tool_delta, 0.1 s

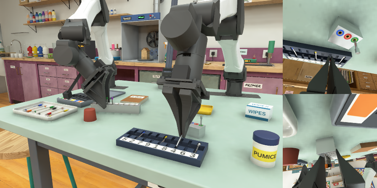R -121 182 639, 69 71 -13, 18 1 98, 30. L 86 174 397, -22 88 -41, 88 0 -47, 4. Camera 205, 0 23 97, 100 1 0

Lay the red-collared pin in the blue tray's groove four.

R500500500500500500490 L500500503500500500496
